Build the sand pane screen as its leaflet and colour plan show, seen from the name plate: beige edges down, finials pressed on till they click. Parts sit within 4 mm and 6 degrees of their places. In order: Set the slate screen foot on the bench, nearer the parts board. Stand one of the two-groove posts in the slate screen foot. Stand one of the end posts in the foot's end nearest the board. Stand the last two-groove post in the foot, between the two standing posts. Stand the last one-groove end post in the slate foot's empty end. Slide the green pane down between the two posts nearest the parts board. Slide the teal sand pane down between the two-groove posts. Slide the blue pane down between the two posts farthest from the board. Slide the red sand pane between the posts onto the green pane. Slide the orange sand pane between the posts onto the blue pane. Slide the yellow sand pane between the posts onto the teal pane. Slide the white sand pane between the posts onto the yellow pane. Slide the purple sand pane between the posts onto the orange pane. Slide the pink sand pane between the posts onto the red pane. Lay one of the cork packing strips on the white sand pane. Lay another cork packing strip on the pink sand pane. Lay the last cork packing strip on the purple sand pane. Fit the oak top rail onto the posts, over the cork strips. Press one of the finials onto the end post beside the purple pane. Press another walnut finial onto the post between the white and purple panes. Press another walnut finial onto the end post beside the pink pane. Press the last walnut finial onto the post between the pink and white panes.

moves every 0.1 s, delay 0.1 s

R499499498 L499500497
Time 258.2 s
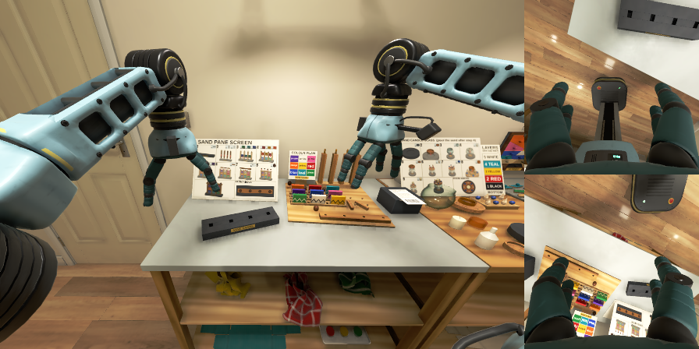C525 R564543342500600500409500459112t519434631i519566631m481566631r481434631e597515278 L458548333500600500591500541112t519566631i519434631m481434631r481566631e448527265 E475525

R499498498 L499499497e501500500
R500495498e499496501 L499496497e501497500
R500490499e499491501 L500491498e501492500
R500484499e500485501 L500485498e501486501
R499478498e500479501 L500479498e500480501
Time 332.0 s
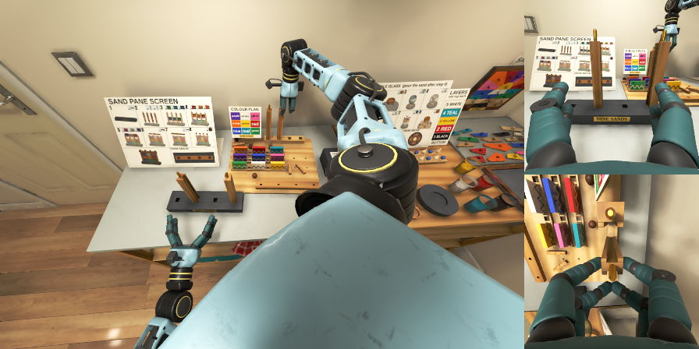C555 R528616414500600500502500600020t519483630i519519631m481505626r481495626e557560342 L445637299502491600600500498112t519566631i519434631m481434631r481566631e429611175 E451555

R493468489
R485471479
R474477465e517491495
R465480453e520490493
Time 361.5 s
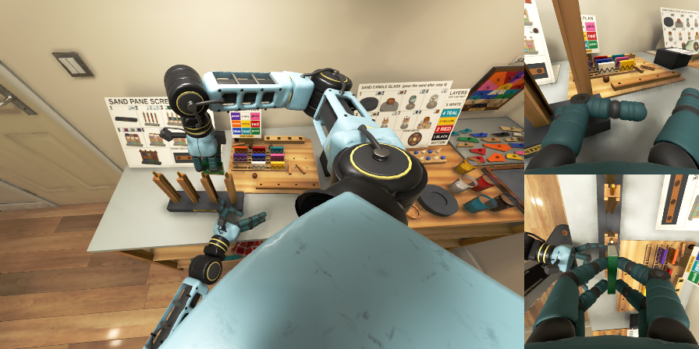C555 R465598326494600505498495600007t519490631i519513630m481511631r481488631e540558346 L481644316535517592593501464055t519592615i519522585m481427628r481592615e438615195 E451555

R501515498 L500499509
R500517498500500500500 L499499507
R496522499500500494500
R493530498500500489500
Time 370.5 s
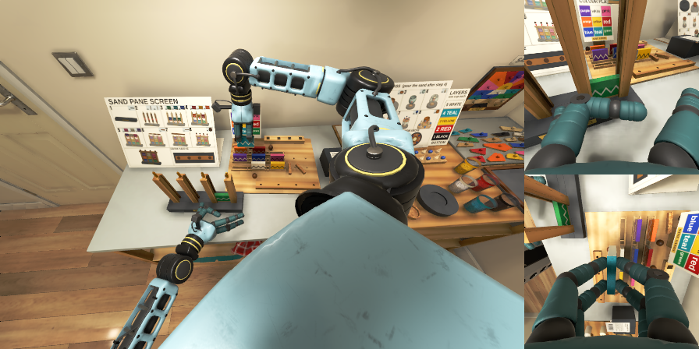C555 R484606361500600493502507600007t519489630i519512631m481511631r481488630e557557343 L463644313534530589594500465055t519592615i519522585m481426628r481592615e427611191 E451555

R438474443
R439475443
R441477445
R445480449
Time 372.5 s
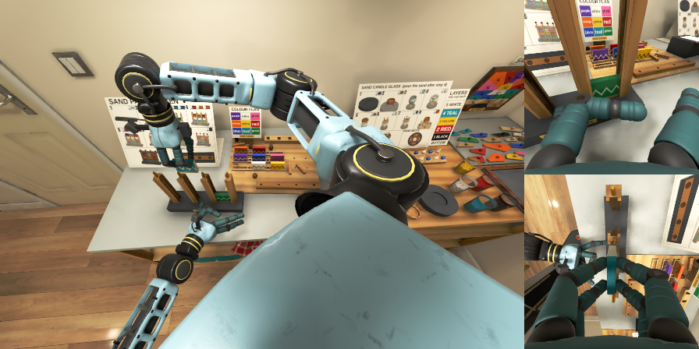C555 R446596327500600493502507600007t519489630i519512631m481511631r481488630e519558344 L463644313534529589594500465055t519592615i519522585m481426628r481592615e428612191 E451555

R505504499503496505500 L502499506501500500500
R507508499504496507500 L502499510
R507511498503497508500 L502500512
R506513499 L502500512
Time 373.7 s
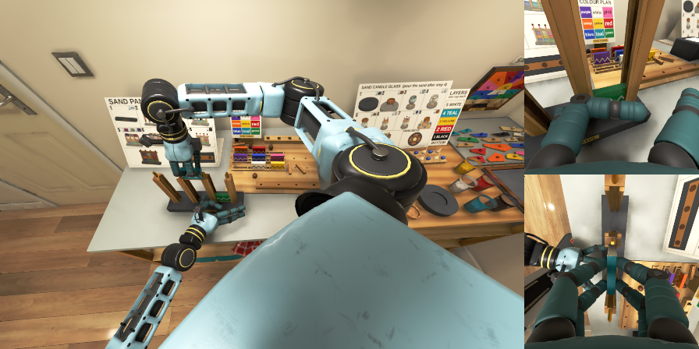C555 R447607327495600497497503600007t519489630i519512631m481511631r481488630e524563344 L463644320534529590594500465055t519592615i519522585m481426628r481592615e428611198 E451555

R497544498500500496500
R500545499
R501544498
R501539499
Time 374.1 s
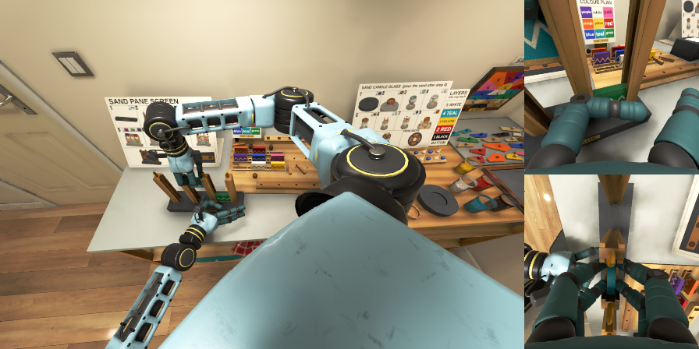C555 R446621327501600496498504600007t519489630i519512631m481511631r481488630e521567343 L463644320534529590594500465055t519592615i519522585m481426628r481592615e428611198 E451555

R501534499
R501525499
R500516499
R501508498t500509496i500482491
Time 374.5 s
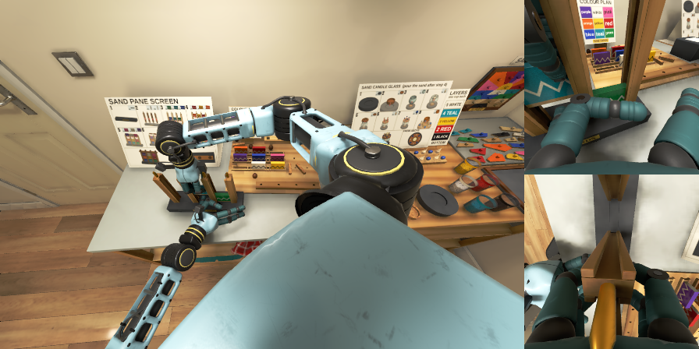C555 R446632327501600496498504600007t519489630i519512631m481511631r481488630e521571341 L463644320534529590594500465055t519592615i519522585m481426628r481592615e428611198 E451555

hold
hold
hold
Rt500507498i500487494m500487494r500512495
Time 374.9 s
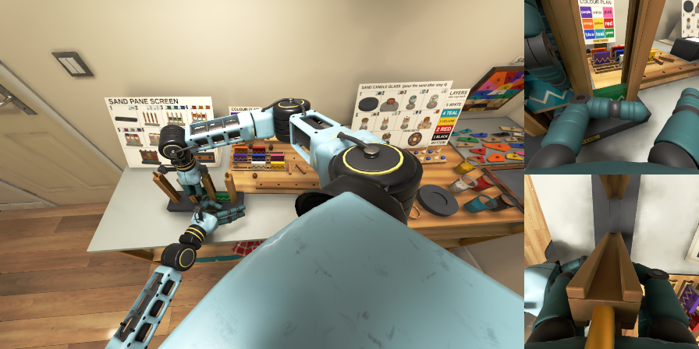C555 R446635327501600496498504600006t519489630i519512631m481511631r481488630e521572341 L463644320534529590594500465055t519592615i519522585m481426628r481592615e428611198 E451555

Rt500502499i500495498m500495498r500504498
Rt500499500i500501500m500501500r500499500
Rt500497500i500503500m500503500r500497500
Rt500495500i500505500m500505500r500495500
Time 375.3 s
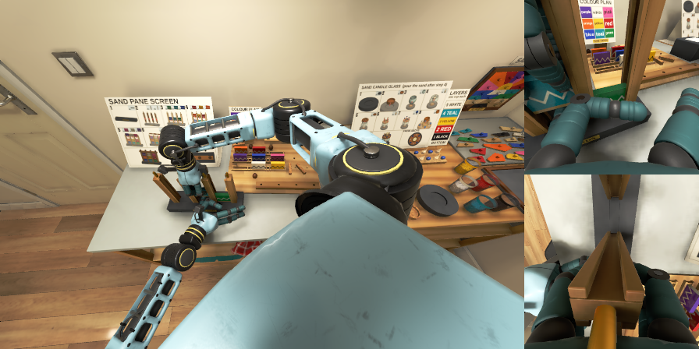C555 R446635327501600496498504600010t519487631i519513631m481512631r481486631e521572341 L463644320534529590594500465055t519592615i519522585m481426628r481592615e428611198 E451555

Rt500493500i500506500m500508500r500494500
Rt500495500m500506500
hold
R500498499r500499500 Lm500501500
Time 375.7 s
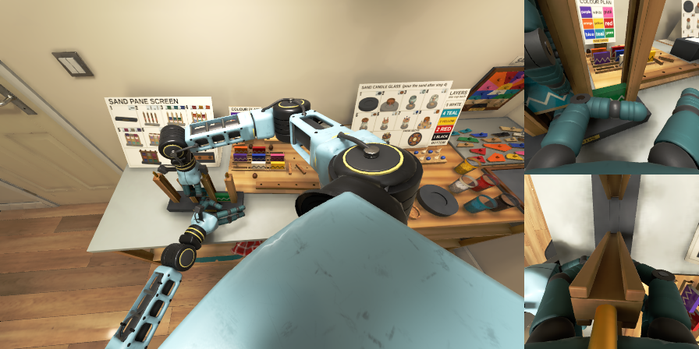C555 R446635327501600496498504600022t519481631i519519631m481519631r481481631e521572341 L463644320534529590594500465055t519592615i519522585m481426628r481592615e428611198 E451555

R500493499
R501484499
R501471499 L500501499
R502458499 L500503499m500499500
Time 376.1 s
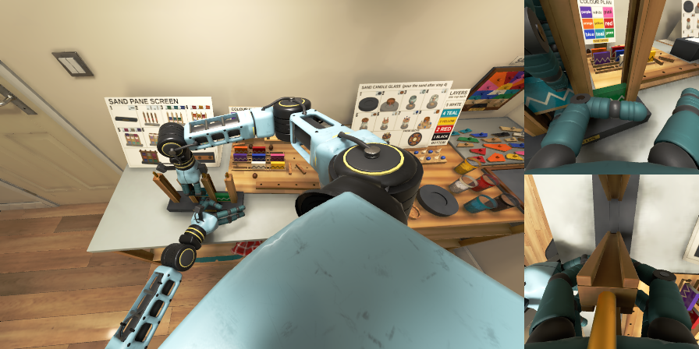C555 R446632327501600496498504600023t519481631i519519631m481520631r481480631e521572341 L463644320534529590594500465055t519592615i519522585m481427628r481592615e428611198 E451555

R502449499 L500506499m500499501
R502443500 L501508500m500501502
R503441502 L500510500m500501501
R506441505 L501510499
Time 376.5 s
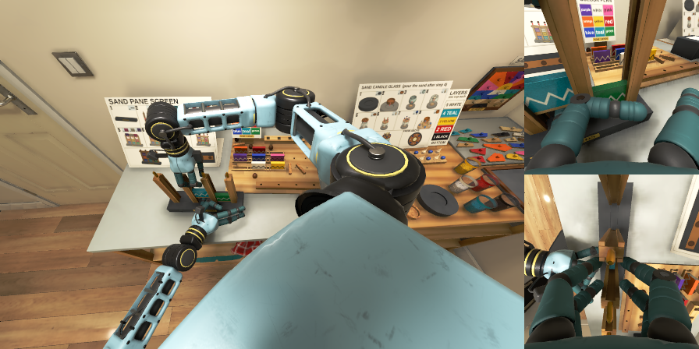C555 R446616327501600496498504600023t519481631i519519631m481520631r481480631e521566343 L463647321534529590594500465055t519592615i519522585m481426629r481592615e427610199 E451555

R513445511 L500508498m500496497
R520453518 L500506496m500494495
R528471528 L500503495m500494495
R536492536 L500501493m500495496
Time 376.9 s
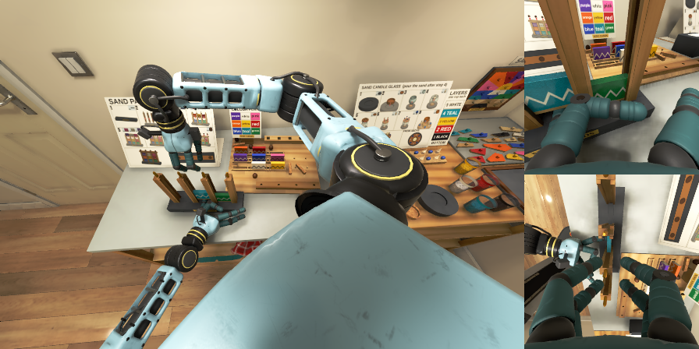C555 R450600331500600497497503600023t519481631i519520631m481520631r481480631e524560345 L463649320534529590594500465055t519592615i519522585m481424626r481592615e425609201 E451555

R542516542501501499500 L501499493m500500499
R546533545 L501499493m500505503
R547543547502501500500 L501499492m500510506
R547548548502501500500 L501499490m500507505
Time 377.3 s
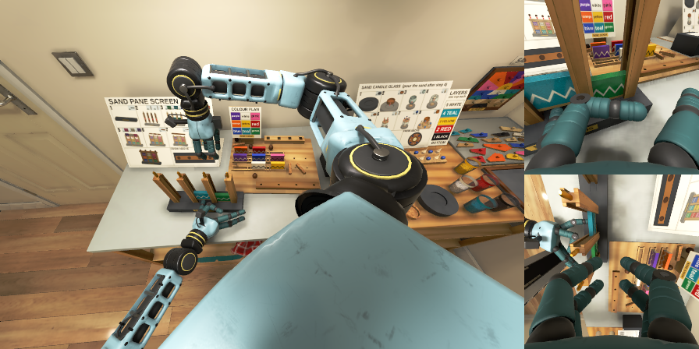C555 R463604345501600497498503600023t519481631i519520631m481520631r481480631e536559346 L463649318534529590594500465055t519592615i519522585m481424625r481592615e425609199 E451555

R547550547502501500500 L500496485m500507505
R547550547502502500500 L500493481m500500501
R547550547 L500492478m500498499
R547550546502502500500 L500493478m500497498
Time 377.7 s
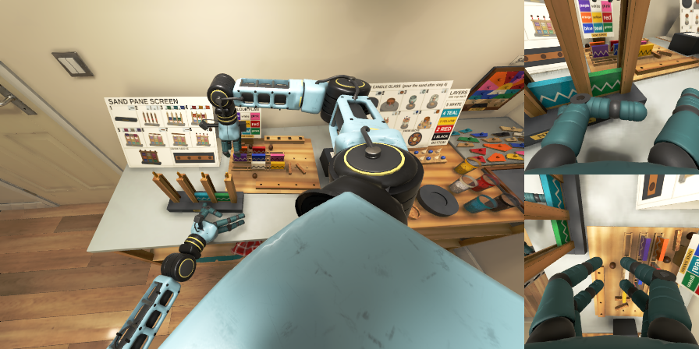C555 R477620360500600498500502600023t519481631i519520631m481520631r481480631e550561344 L463648314534529589594500465055t519592615i519522585m481430630r481592615e425610195 E451555

R545548544502501500500 L501495484
R541545540 Lm500498499
R533538533
R525530525 L500499498
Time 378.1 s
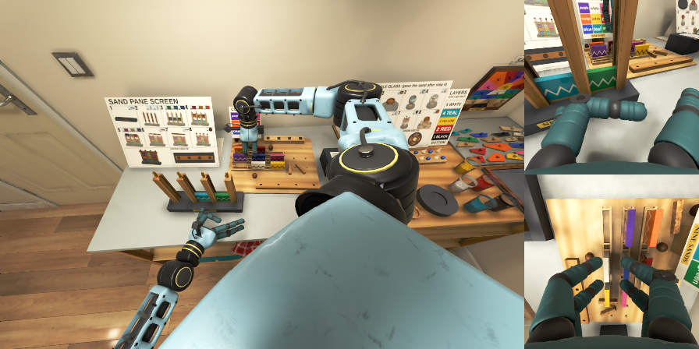C555 R491636374500600499501501600023t519481631i519520631m481520631r481480631e558563342 L463647310534529589594500465055t519592615i519522585m481427628r481592615e426611189 E451555

R517521516
R511514510
R507509506
R504505503
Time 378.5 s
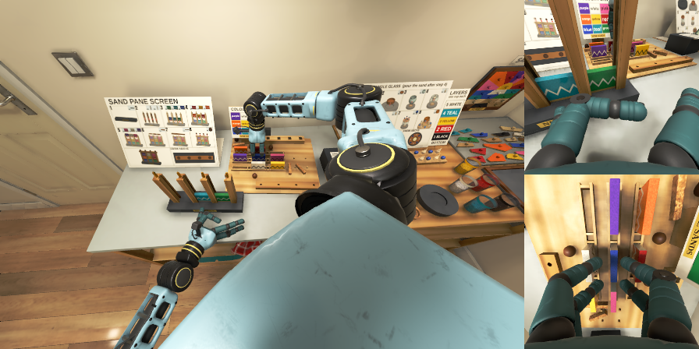C555 R497643380500600499501501600023t519481631i519520631m481520631r481480631e559564341 L463647309534529590594500465055t519592615i519522585m481426628r481592615e426611188 E451555

hold
R501501500
hold
hold
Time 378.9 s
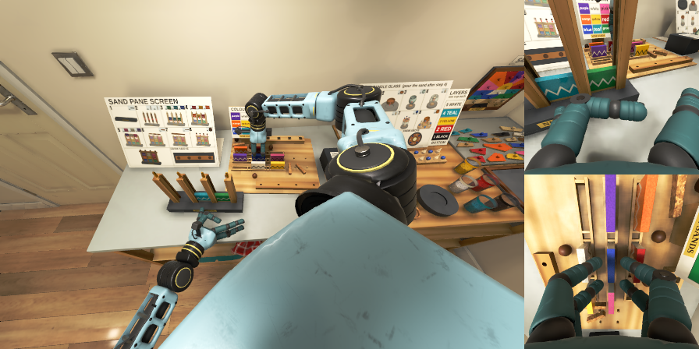C555 R498644381500600499501501600023t519481631i519520631m481520631r481480631e559565341 L463647309534529590594500465055t519592615i519522585m481426628r481592615e426611188 E451555

hold
hold
hold
hold
R499498498
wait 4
R500503498501501501500
R500508498
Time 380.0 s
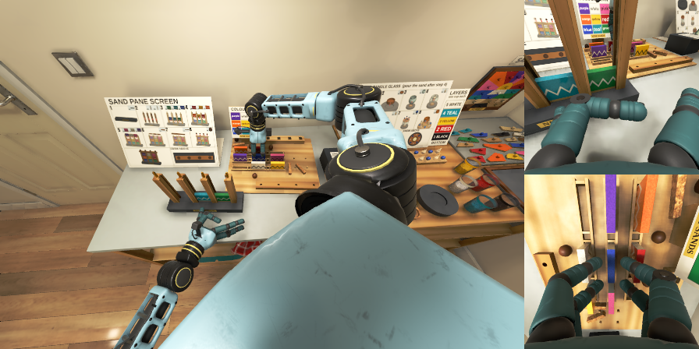C555 R497644380500600499501501600023t519481631i519520631m481520631r481480631e558565341 L463647309534529590594500465055t519592615i519522585m481426628r481592615e426611188 E451555

R500513498
R500515498
R500514498
R500510499
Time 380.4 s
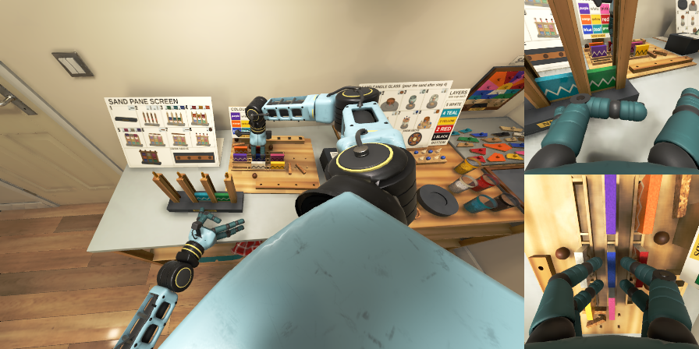C555 R497648380500600500502500600023t519481631i519520631m481520631r481480631e558566341 L463647309534529590594500465055t519592615i519522585m481426628r481592615e426611188 E451555

hold
hold
R500500498
hold
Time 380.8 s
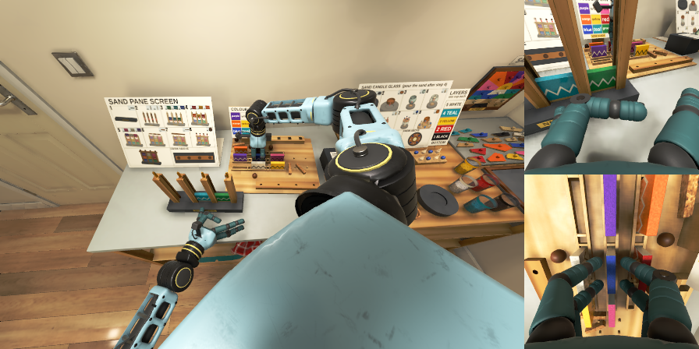C555 R497650380500600500502500600023t519481631i519520631m481520631r481480631e557567341 L463647309534529590594500465055t519592615i519522585m481426628r481592615e426611188 E451555

hold
Rt500504500i500495500m500495500r500504500
hold
Rt500504500m500495500r500504500
Rt500504500i500495500m500495500r500504500
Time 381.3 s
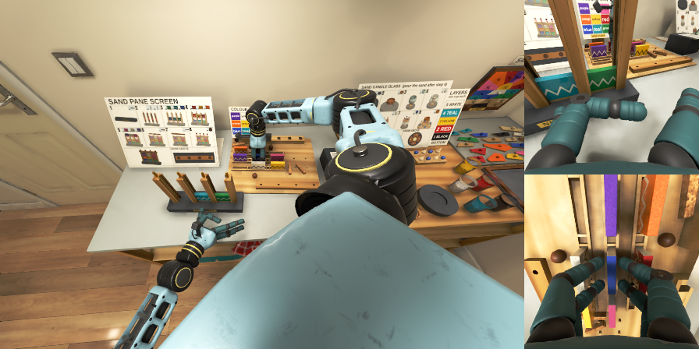C555 R497650380500600500502500600016t519484631i519516631m481516631r481483631e557567341 L463647309534529590594500465055t519592615i519522585m481426628r481592615e426611188 E451555

Rt500504500i500495500m500495500r500504500
Rt500504500r500504500
Rt500499500i500499500r500504500
Rt500503499i500494498m500494498r500505498
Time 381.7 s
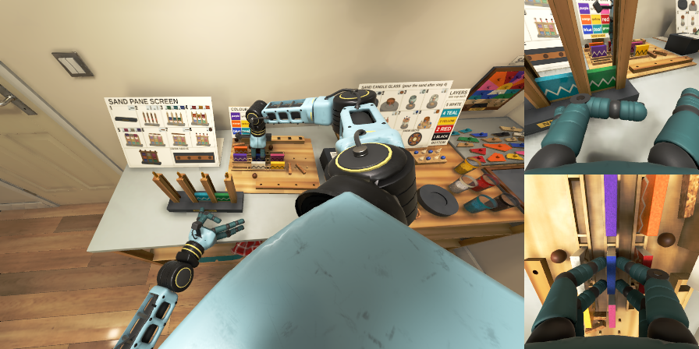C555 R497650380500600500502500600009t519487631i519513631m481512632r481486631e557567341 L463647309534529590594500465055t519592615i519522585m481426628r481592615e426611188 E451555

Rt500507497i500487494m500487494r500511495
Rt500512495i500482491m500482491r500516492
R500496499 L496498499
R500489499i500484493e501493501 L490497501
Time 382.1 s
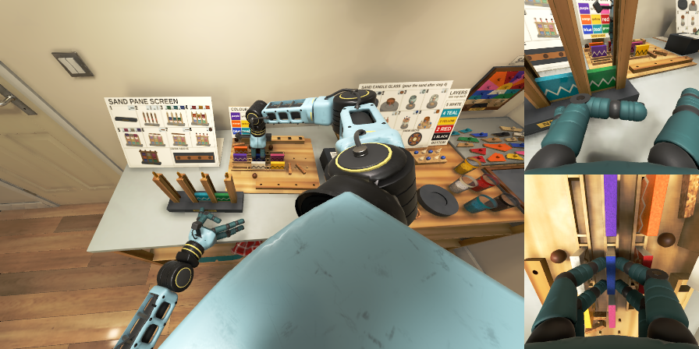C555 R497650380500600500502500600007t519488630i519511630m481511631r481488630e557567341 L463647309534529590594500465055t519592615i519522585m481426628r481592615e426611188 E451555

R499479498 L480496503
R497470496 L469495506
R491462492 L461494507
R483456486 L460494507500500501500
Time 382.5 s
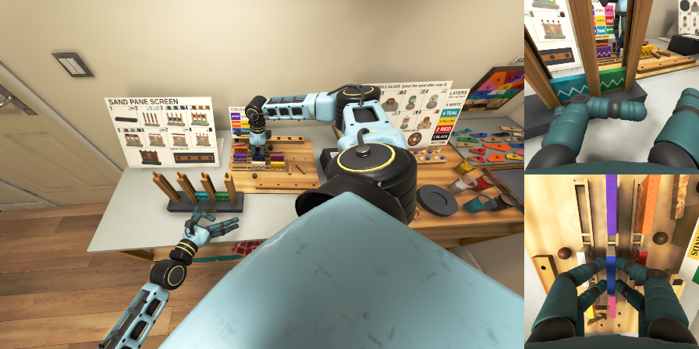C555 R497644380499600500502500600007t519488630i519511631m481511631r481488630e558565341 L457646311534529590593500465055t519592615i519522585m481426628r481592615e420607191 E451555

R474451480 L465495506499500501500
R467445473 L474496504
R460441468 L482497502
R456440464 L488497500
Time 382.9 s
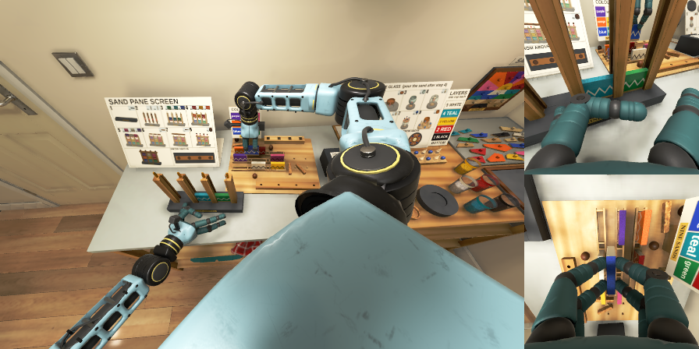C555 R489629374499600501502499600007t519488630i519511631m481511631r481488630e559561342 L447645313534529589594500465055t519592615i519522585m481426628r481592615e407595198 E451555

R452444462 L493498500
R448449459
R445455456 L499499499
R442462454
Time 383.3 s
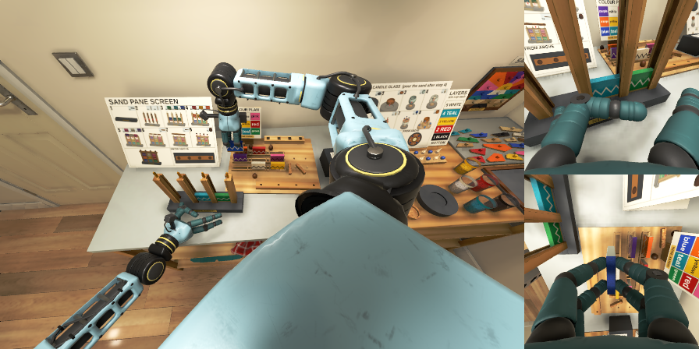C555 R473612363499600501502499600007t519488630i519511631m481511631r481488630e550560344 L444645314534529589593500464055t519592615i519522585m481426628r481592615e404591200 E451555

R440468452e441494503
R438472451e438493499
R438474450e434491494
R438474450e432493488
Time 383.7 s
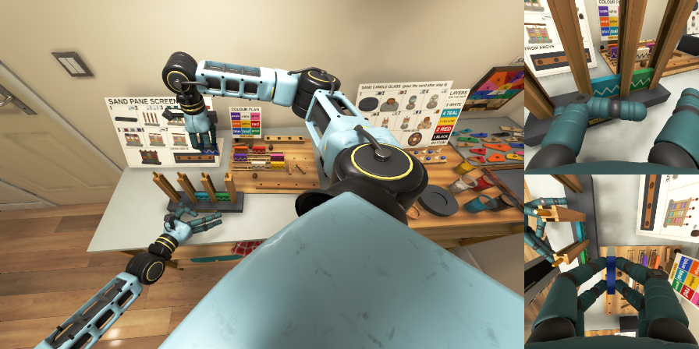C555 R454602348500600500502500600007t519488630i519511631m481511631r481488630e533558346 L444644314534530589593500464055t519592615i519522585m481426628r481592615e404591200 E451555

R440475452
R444478455
R452484461
R462490469
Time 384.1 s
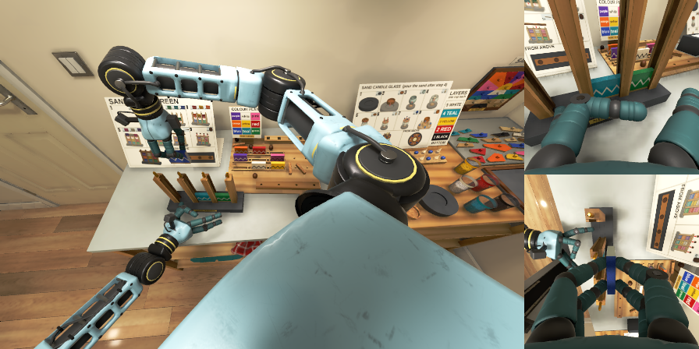C555 R436594334500600500502500600007t519488630i519511631m481511631r481488630e512556342 L444644314534529589593500464055t519592615i519522585m481426628r481592615e404591200 E451555

R474498478
R486504488
R494507494
R499507498
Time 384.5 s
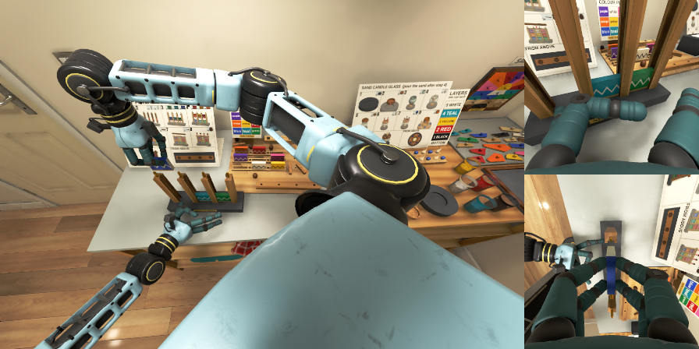C555 R427594327500600500502500600007t519488630i519511631m481511631r481488630e502554337 L444644314534529589593500464055t519592615i519522585m481426628r481592615e405592200 E451555

R501505499
hold
hold
hold
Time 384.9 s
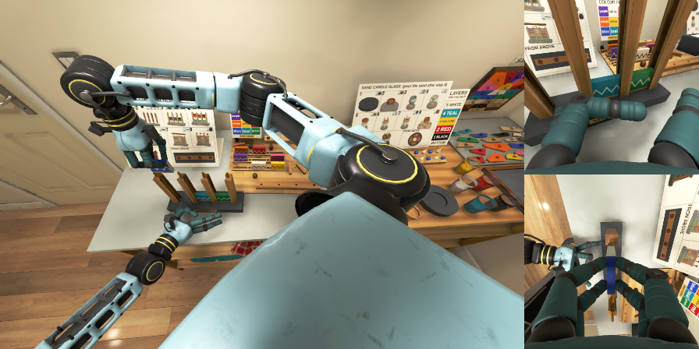C555 R427596327500600500502500600007t519488630i519511631m481511631r481488630e502555337 L444644313534529589593500464055t519592615i519522585m481426628r481592615e404591200 E451555

hold
hold
hold
R502500500 L502499500
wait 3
L502499499
hold
hold
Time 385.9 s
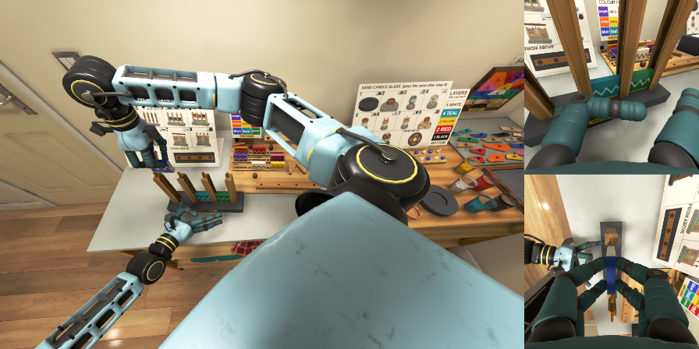C555 R427596327500600500502500600007t519488630i519511631m481511631r481488630e502555337 L445644314534529589593500464055t519592615i519522585m481426628r481592615e405592200 E451555

R503504499501499502500 L502499503
R506509500501499505500 L502499507
R508513500501499508500 L502499511
R508514500500499509500 L502499513
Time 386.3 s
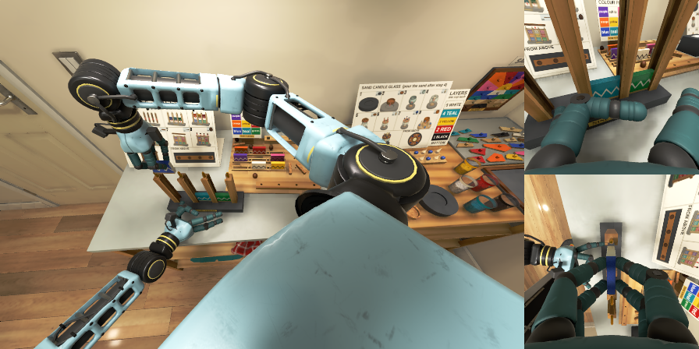C555 R428598327497600501501499600007t519488630i519511631m481511631r481488630e503556338 L445644315534529589593500464055t519592615i519522585m481426628r481592615e405592201 E451555

R506514499 L502499513501500500500
R503514499 L501499512
R501515499500500500500 L501499510
R499517499500500498500 L501500507
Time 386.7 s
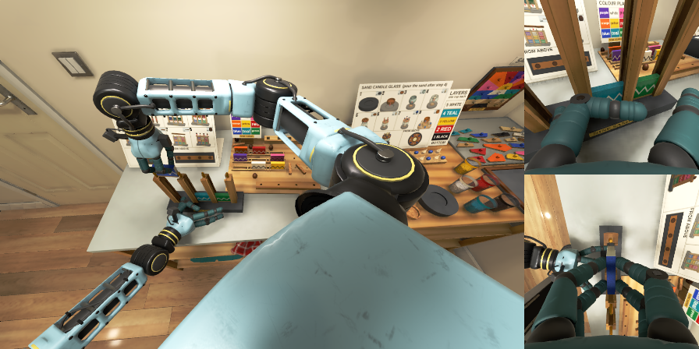C555 R429602327490600501500499600007t519488630i519511631m481511631r481488630e508559340 L445644319534529590593500464055t519592615i519522585m481426628r481592615e405591205 E451555

R497524499500500494500 L501499504
R494531499500500491500
R495539499500500491500
R497544498
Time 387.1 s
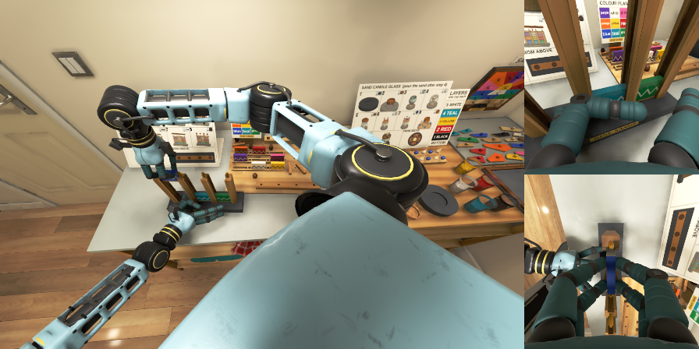C555 R428610327497600501500499600007t519488630i519511631m481511631r481488630e506562338 L445644321534529590593500464055t519592615i519522585m481426628r481592615e406591208 E451555

R500546499
R501546499
R502542499
R501536499
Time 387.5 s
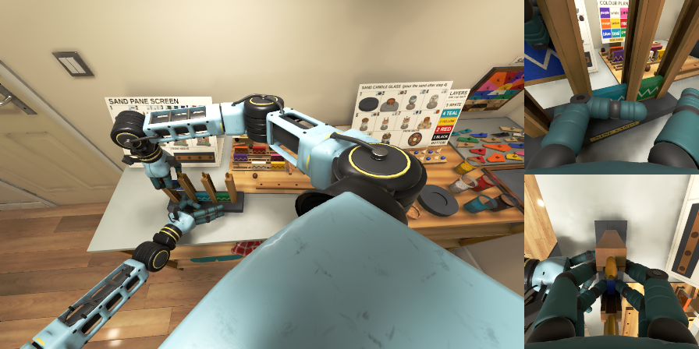C555 R427625327501600501500499600007t519488630i519511631m481511631r481488630e503567336 L445644321534529590593500464055t519592615i519522585m481426628r481592615e406591208 E451555

R501526499
R501518499
hold
R501504499
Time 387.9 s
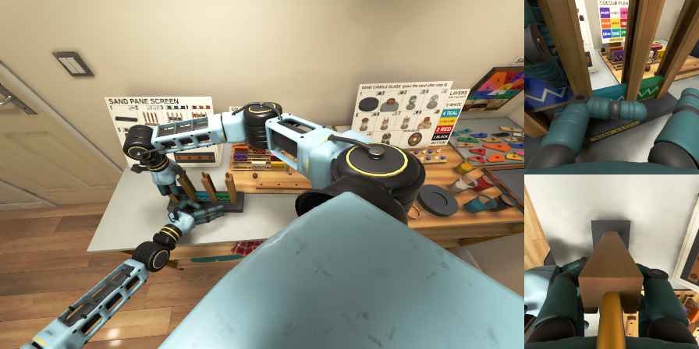C555 R427634327501600501500499600007t519488630i519511631m481511631r481488630e503571334 L445644321534529590593500464055t519592615i519522585m481426628r481592615e406591208 E451555

hold
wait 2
Rt500507497i500488495m500488495r500512495
Rt500502499i500496498m500496498r500504498
Rt500499500i500501500m500501500r500499500
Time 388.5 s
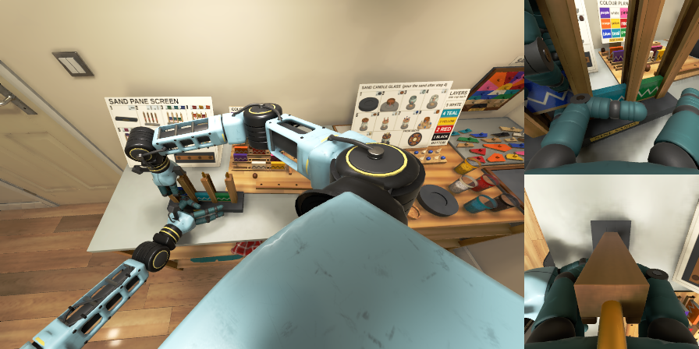C555 R427634327500600501500499600007t519488630i519511631m481511631r481487630e503571334 L445644321534529590593500464055t519592615i519522585m481426628r481592615e406591208 E451555

Rt500497500i500503500m500503500r500497500
Rt500495500i500505500m500505500r500495500
Rt500494500i500507500m500508500r500494500
Rm500506500r500496500 Lm500501500
hold
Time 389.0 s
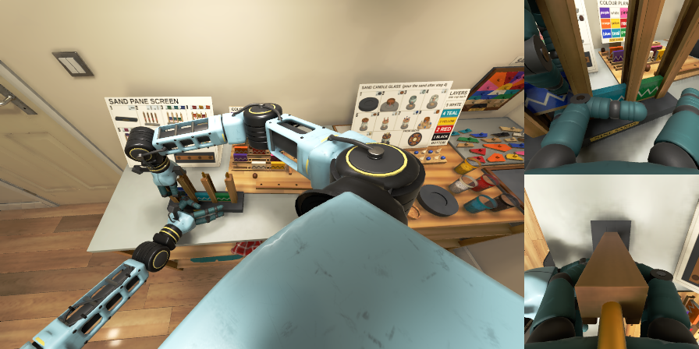C555 R427634327500600501500499600019t519482630i519517631m481517631r481482631e503571334 L445644321534529590593500464055t519592615i519522585m481426628r481592615e406591208 E451555

R501498499 Lm500500499
R501492499 L501499500499500500500
R501483499
R501470499 L500500500m500499499
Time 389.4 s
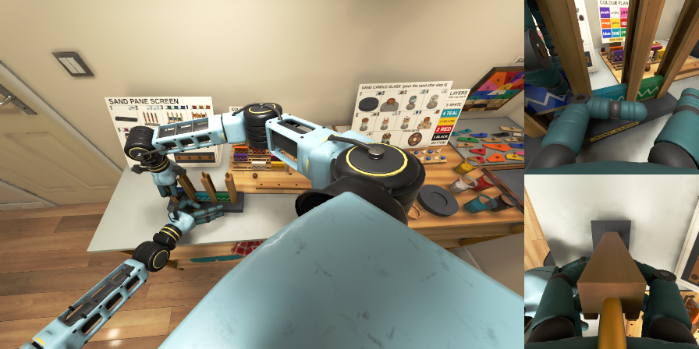C555 R427633327500600501500499600023t519480630i519520631m481520631r481481631e503571334 L445644321534529589593500464055t519592615i519522585m481427627r481592615e406591208 E451555

R501457499 L500502499
R501447500 L501505499m500499500
R502442500 L501508499m500502502
R505441502 L502510499m500505504
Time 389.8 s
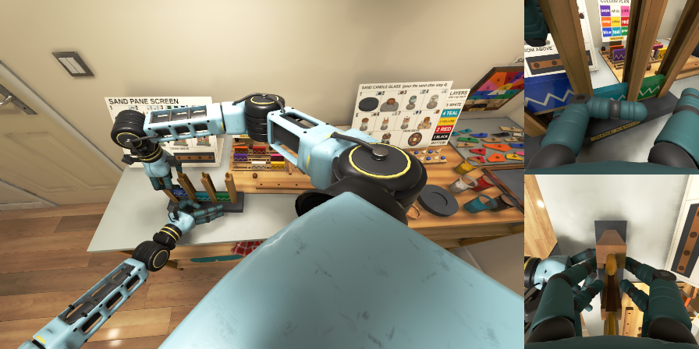C555 R427620327500600501500499600023t519480630i519520631m481520631r481481631e504566336 L445645321534529589593500464055t519592615i519522585m481426627r481592615e406590208 E451555

R509443506 L501510499m500506504
R517447514 L501508498m500504503
R525454522 L501505497m500500501
R537471532 L501503495m500496497
